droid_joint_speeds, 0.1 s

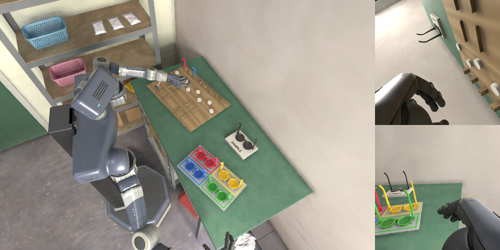R joints 79 70 -52 25 114 -102 -49, 411 -557 118, 8 75 -66, 96 12 24, 96, tips 15 -12 123, 21 106 124, 4 106 125, -13 107 122, -28 104 102. L joints 99 81 -110 100 9 18 -17, 523 400 146, 93 27 -24, -28 96 -1, 19, tips 15 -29 125, 24 -63 125, 7 -64 125, -10 -40 66, -21 -39 59. Torso joints 576. Base. Camera 247 -667 1274, 14 54 -83, 97 -25 0

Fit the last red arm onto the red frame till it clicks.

[0.00, 0.00, 0.00, 0.00, 0.00, 0.00, 0.00, 0.00, 0.000, 0.000, 0.000, 0.000, 0.000, 0.000, 0.000, 0.000, 0.000, 0.000, 0.000, 0.000, 0.000, 0.000, 0.000, -0.03, 0.10, -0.05, -0.80, -0.04, 0.80, 0.15, 0.80, 0.000, 0.000, 0.000, 0.000, 0.000, 0.000, 0.000, 0.000, 0.000, 0.000, 0.000, 0.000, 0.000, 0.000, 0.000, 0.000, 0.000, 0.000, 0.00]
